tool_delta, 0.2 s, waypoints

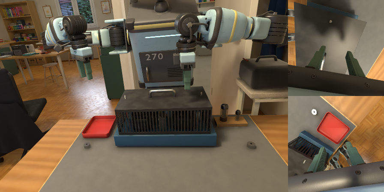R -274 226 771, 0 100 0, -68 0 73, 50. L 136 256 651, 1 100 0, -10 0 -99, 51. Base. Camera 691, -4 41 91, 100 9 0

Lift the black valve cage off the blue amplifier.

R499500501500499500500 L450485495500500500500 B500500500
